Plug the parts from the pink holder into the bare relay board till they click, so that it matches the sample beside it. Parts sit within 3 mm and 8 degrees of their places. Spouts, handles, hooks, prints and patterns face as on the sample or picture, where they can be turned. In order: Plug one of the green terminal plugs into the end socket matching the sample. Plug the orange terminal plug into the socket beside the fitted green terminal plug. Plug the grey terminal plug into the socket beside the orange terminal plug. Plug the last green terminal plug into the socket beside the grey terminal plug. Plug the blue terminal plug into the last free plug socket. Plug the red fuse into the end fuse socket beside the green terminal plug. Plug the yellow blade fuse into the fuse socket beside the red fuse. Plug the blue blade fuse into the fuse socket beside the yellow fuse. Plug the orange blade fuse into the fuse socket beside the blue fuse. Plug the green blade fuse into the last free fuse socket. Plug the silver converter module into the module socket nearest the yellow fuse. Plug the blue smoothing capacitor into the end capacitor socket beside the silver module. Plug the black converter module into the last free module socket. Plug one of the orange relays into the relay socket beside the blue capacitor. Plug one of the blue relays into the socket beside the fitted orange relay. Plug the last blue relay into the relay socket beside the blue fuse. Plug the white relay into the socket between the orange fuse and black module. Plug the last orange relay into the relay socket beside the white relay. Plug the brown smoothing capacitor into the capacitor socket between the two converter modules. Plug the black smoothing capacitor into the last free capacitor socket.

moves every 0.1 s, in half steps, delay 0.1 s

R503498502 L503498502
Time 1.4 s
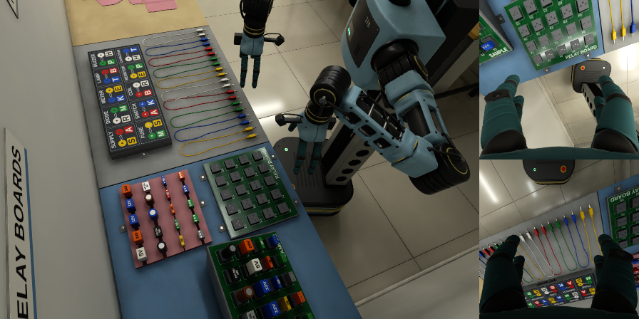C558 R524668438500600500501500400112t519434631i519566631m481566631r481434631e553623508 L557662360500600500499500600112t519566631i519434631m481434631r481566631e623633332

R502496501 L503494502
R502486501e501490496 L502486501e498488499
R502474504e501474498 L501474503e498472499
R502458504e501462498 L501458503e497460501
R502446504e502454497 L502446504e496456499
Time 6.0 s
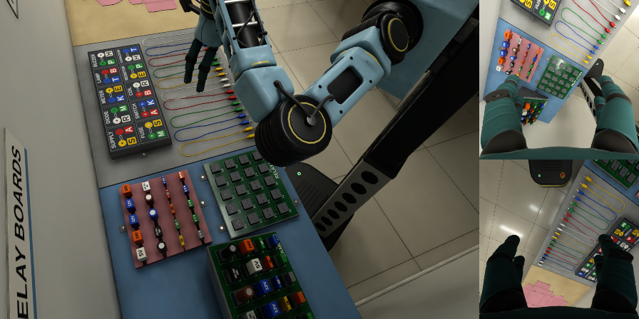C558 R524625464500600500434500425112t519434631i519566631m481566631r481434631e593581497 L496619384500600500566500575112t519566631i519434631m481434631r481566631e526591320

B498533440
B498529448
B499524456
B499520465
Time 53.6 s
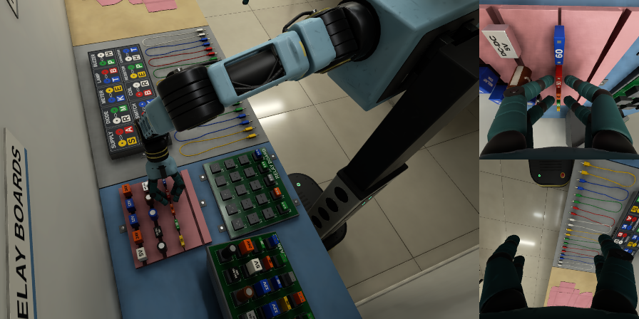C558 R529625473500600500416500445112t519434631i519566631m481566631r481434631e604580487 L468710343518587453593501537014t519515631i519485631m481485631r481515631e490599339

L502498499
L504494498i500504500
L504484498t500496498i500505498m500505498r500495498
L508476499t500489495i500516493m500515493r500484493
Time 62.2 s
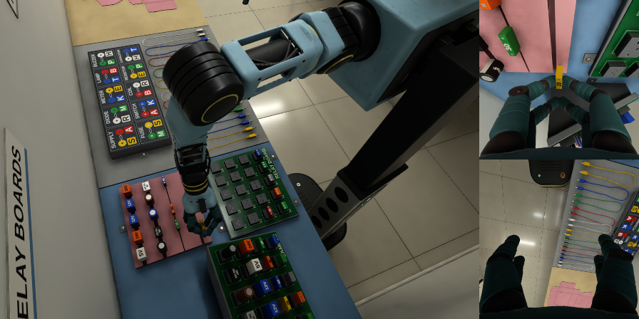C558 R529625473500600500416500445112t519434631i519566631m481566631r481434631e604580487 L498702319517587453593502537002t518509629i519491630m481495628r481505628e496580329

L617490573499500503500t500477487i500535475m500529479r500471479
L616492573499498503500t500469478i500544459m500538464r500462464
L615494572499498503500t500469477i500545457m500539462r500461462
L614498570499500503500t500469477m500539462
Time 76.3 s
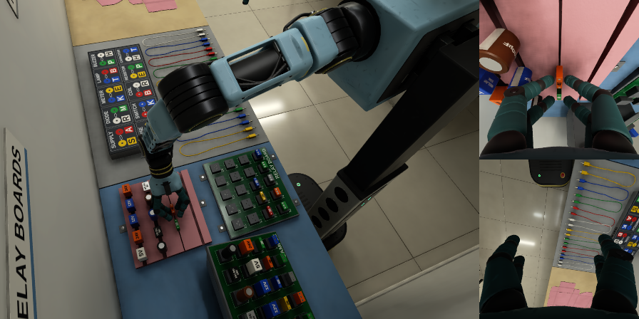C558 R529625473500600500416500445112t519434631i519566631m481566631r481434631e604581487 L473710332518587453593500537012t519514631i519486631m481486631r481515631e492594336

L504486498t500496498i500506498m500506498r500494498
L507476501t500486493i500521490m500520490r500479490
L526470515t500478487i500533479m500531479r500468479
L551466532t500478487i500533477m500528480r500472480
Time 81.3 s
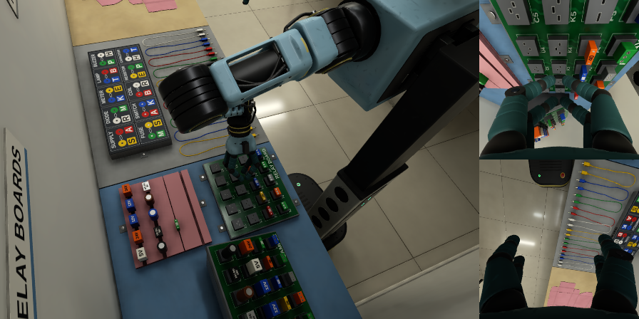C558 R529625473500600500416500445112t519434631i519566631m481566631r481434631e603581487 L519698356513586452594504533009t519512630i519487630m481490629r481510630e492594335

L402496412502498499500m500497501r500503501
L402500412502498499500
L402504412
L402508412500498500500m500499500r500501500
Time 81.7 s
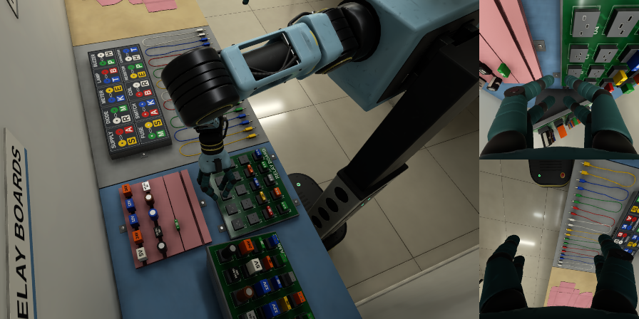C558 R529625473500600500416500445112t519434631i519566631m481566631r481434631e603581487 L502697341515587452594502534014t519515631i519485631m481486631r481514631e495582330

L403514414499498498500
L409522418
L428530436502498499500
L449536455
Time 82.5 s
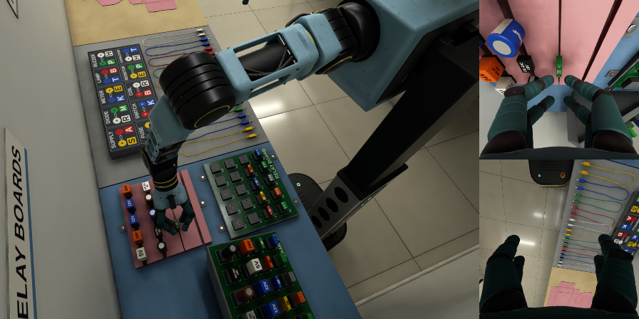C558 R528625473500600500416500445112t519434631i519566631m481566631r481434631e604581487 L477704320518587454593500537014t519515631i519485631m481485631r481515631e494586332

hold
L502510499
L502520499
L502526499
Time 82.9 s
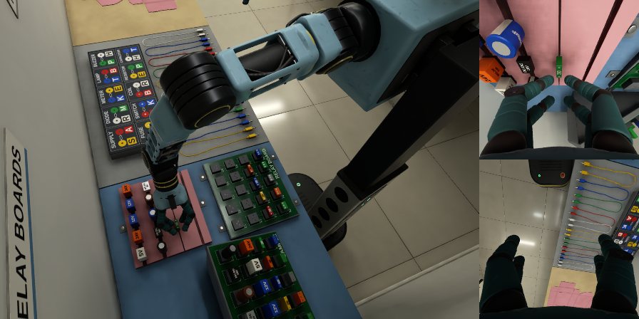C558 R529625473500600500416500445112t519434631i519566631m481566631r481434631e604581487 L477705320518587454593501536014t519515631i519485631m481485631r481515631e494586332

L504522498
L504514498500500500500
L504508500
L503504501
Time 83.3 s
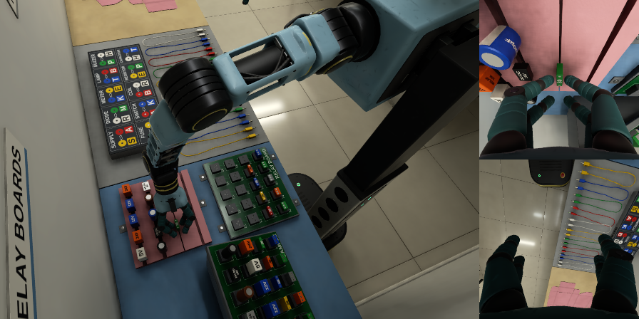C558 R528625473500600500416500445112t519434631i519566631m481566631r481434631e604581487 L477709320518587453593500537014t519515631i519485631m481485631r481515631e493590333

Lt500495500i500505500m500504500r500495500
L502498499
L502494499m500504500
L502486499t500496499i500506498m500506498r500493498
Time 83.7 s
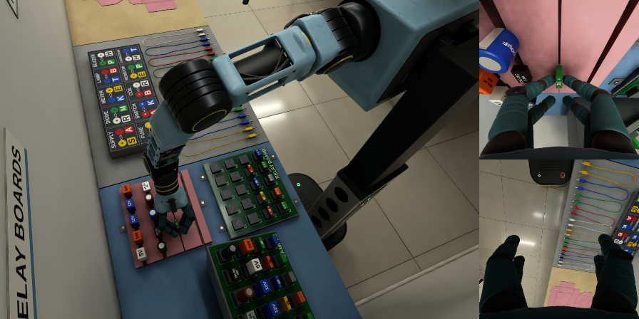C558 R529625473500600500416500445112t519434631i519566631m481566631r481434631e604581487 L478710320518587454593500537008t519512631i519488631m481487631r481512631e493591333

L506476504t500489495i500518491m500517492r500482491
L520470522t500482490i500528483m500526484r500473483
L539468544t500484491i500525486m500520488r500480487
L559472568t500485493i500523488m500518490r500482490
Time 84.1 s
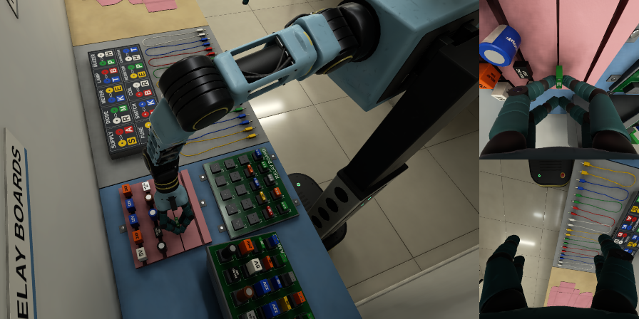C558 R528625473500600500416500445112t519434631i519566631m481566631r481434631e604581487 L478707321518587454593501536003t519509630i519490630m481494628r481505629e494588332

L571476587498500501500t500485493i500525486m500520489r500481489
L580482598499500503500t500483491i500527484m500522487r500479487
L584486601499500503500
L584488601t500484492i500526485m500521488
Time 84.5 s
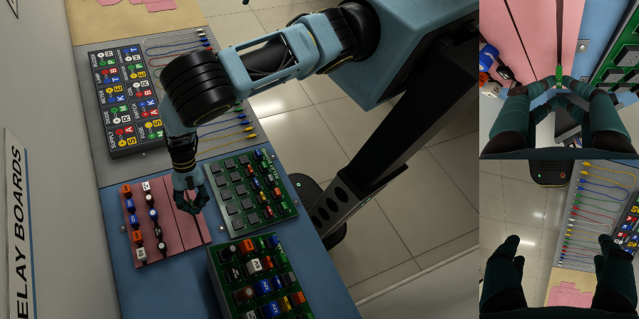C558 R529625473500600500416500445112t519434631i519566631m481566631r481434631e604581487 L489702335517587453593502536003t519509630i519490630m481495628r481505629e494585332

L585490598499500503500
L583492599m500520488r500480487
L584494601499498503500t500481490i500530481m500525484r500475484
L584496601t500471480i500542464m500537468r500463467
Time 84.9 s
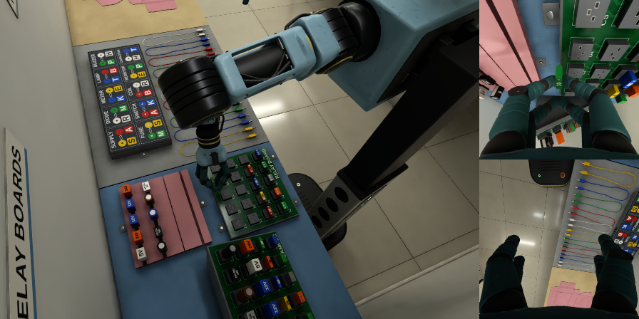C558 R529625473500600500416500445112t519434631i519566631m481566631r481434631e603581487 L504701352515587452593504536003t519509630i519490630m481495629r481505629e492591334

L584496601499500503500t500468477i500545458m500540462r500460462e483572551
L582500597499500503500t500468476i500545457m500540461r500460460e485576561
L578504592t500468477
L561516565t500469477
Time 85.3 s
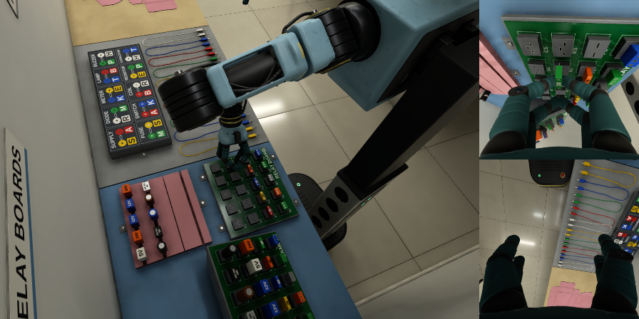C558 R529625473500600500416500445112t519434631i519566631m481566631r481434631e603581487 L518700370514587452593505536001t519508629i519491630m481495628r481504628e490603342

L542524536
L523522512
hold
hold
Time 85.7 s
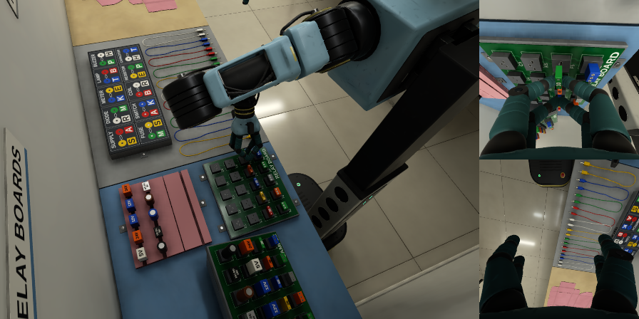C558 R529625474500600500416500445112t519434631i519566631m481566631r481434631e603581487 L526704379514586451593506536001t519508629i519491630m481495628r481504628e489613350

hold
hold
L501500497501506502500
L500500496503510501500
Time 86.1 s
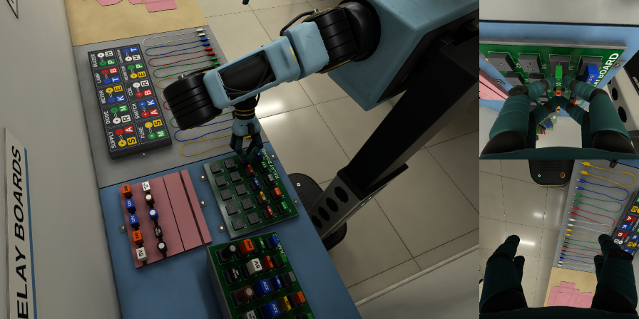C558 R529625473500600500416500445112t519434631i519566631m481566631r481434631e603581487 L526704379514587452593505536001t519508629i519491630m481495628r481504628e490613350

L503504492503510501500
L503506492
L504508494500502500500
L501510497
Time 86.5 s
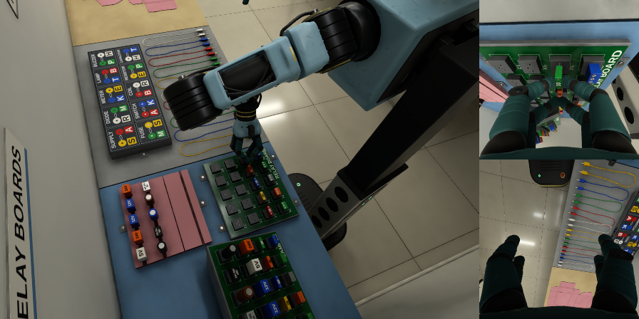C558 R529625473500600500416500445112t519434631i519566631m481566631r481434631e603581487 L526705378511587452595505532001t519508629i519491630m481495628r481504628e490613350

L501512497
L499514498
L499518498t500470479i500545456
L499520498
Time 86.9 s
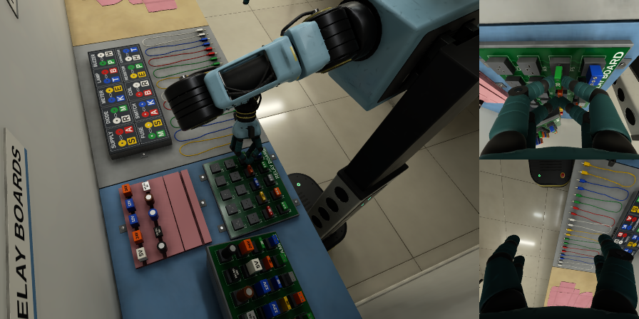C558 R529625473500600500416500445112t519434631i519566631m481566631r481434631e603580487 L526706378511587452595505532001t519508629i519490630m481495628r481504628e490613350

L501518497t500469478i500545457
hold
L501504497
L502500499
L502500499
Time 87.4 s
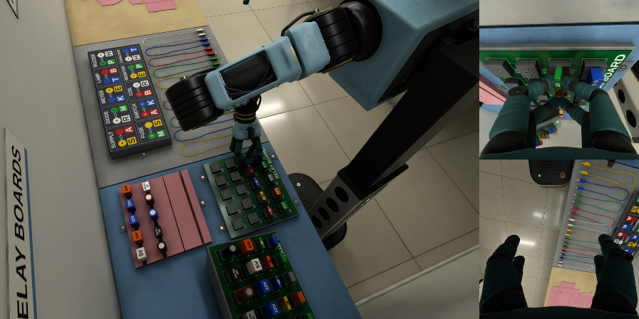C558 R529625473500600500416500445112t519434631i519566631m481566631r481434631e603581486 L526707378511587453595505532001t518508629i519490630m481495628r481504628e490614350

hold
hold
hold
L502500499t500483491i500528483m500524484r500476484
L502496499t500501500i500501500m500499500r500499500
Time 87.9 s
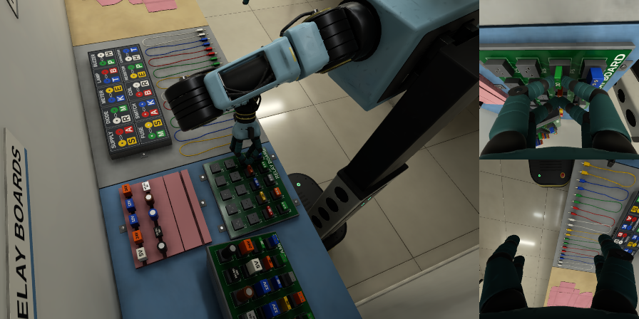C558 R529625473500600500416500445112t519434631i519566631m481566631r481434631e603581487 L526707378511587452595505532001t518508629i519490630m481495628r481504628e490614350

L502482499t500502500i500498500m500498500r500502500
L498468496t500502500i500497500m500497500r500503500
L473456488
L439454477t500499499i500500499m500501499r500500499
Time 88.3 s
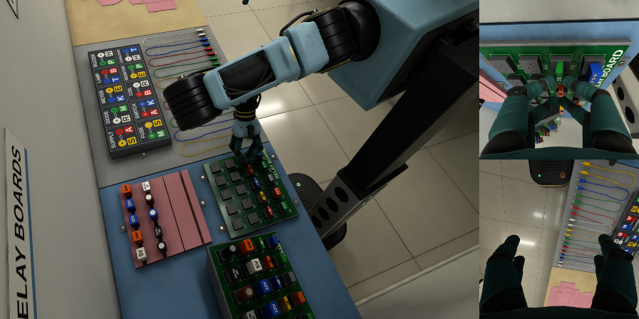C558 R528625473500600500416500445112t519434631i519566631m481566631r481434631e603581487 L526704378511587452595505532007t518511629i519487631m481492629r481507629e490613350

L408464466t500506501i500494500m500492501r500509501
L390478459499498498500t500508502m500490502r500510502
L382490456i500494501m500490502r500510502
L380494457499498498500t500504501r500506501
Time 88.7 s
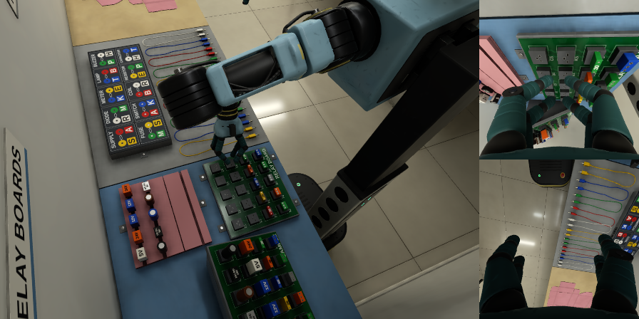C558 R529625473500600500416500445112t519434631i519566631m481566631r481434631e603581487 L510698372512587452595504532018t518516630i519483631m481485630r481515630e489602342

L379498455500498500500m500496501r500504501
L381500454500498500500t500502500
L381504454500498500500i500499500
L382506456501498497500
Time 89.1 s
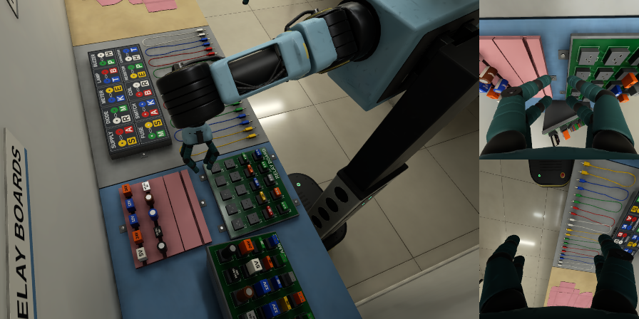C558 R529625473500600500416500445112t519434631i519566631m481566631r481434631e604581487 L488698364514587452594503534022t518519631i519481631m481481631r481519631e490595338

L380510457
L382512456500498500500
L385518457500498500500
L392522458
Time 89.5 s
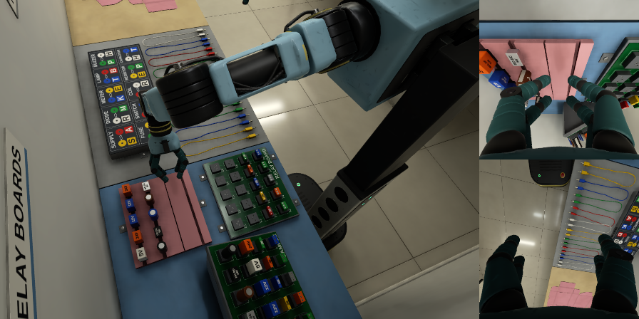C558 R529625473500600500416500445112t519434631i519566631m481566631r481434631e604581487 L467700356517587453593501535024t518520631i519480631m481480631r481519631e490596339

L413530466500500500500
L439534477500500500500
L468526488
L489514494
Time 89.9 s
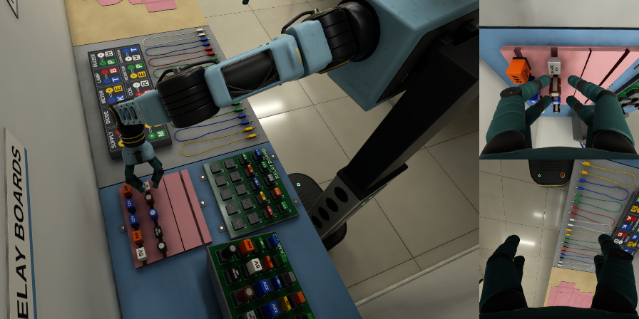C558 R528625473500600500416500445112t519434631i519566631m481566631r481434631e604581487 L452705351519587454593500537024t518520631i519480631m481480631r481520631e489604345

hold
hold
hold
L503510501
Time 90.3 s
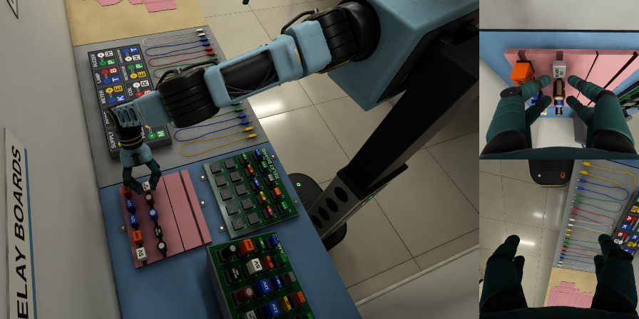C558 R529625473500600500416500445112t519434631i519566631m481566631r481434631e604581487 L451707350518587453593500536024t518520631i519480631m481480631r481520631e489606347

L503520503
L505524502
L504522500
L504514498
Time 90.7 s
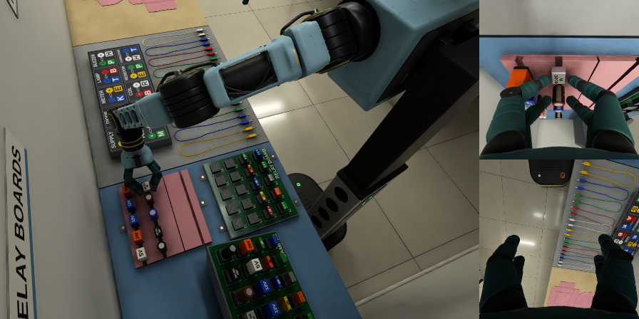C558 R528625473500600500416500445112t519434631i519566631m481566631r481434631e604581487 L451710351518587453593500536024t518520631i519480631m481480631r481520631e489608348

L504508498
hold
Lt500496500i500504500m500504500r500496500
hold
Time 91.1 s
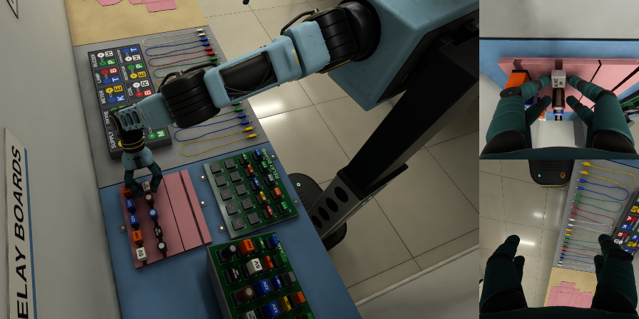C558 R529625473500600500416500445112t519434631i519566631m481566631r481434631e604581487 L451711351518587453593501536024t518520631i519480631m481480631r481519631e489610349

L502498499t500494498i500510497m500510497r500490497
L503490501t500480491i500531484m500530484r500469484
L506476499t500477489i500535480m500534480r500466480
L516454497t500483493i500526487m500518490r500481490
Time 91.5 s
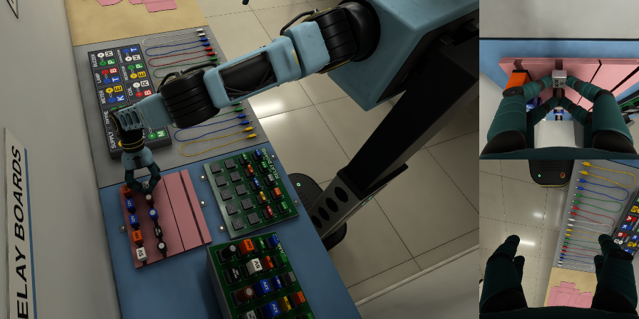C558 R528625473500600500416500445112t519434631i519566631m481566631r481434631e604581487 L451711351518587453593500536014t518515630i519485630m481494627r481505627e489609349

L532436493t500490497i500517493m500507497r500493497
L562430486500498500500t500493498i500513495m500503499r500497499
L590434480i500514495m500504499r500495498
L611446475498498501500t500491497i500515495m500506498
